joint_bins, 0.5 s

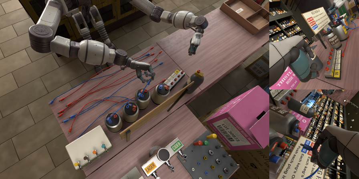R joints 136 35 -120 101 -11 -36 36, 945 -46 320, 97 -18 -13, 19 98 3, 0, tips 25 48 134, 28 65 135, 9 56 79. L joints 74 38 -5 70 87 -77 -53, 887 428 195, 31 -35 -88, -57 67 -47, 10, tips 24 -36 133, 26 -80 135, 8 -54 93. Torso joints 415. Base. Camera 1223 -412 1184, -31 27 -91, 58 81 4

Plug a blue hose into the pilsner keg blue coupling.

125 134 128 122 122 138 125 0 128 128 128 128 128 128 128 128 128 128 128 128 128 128 128 128 22 128 128 128 128 128 128 128 128 128 128 128 128 128
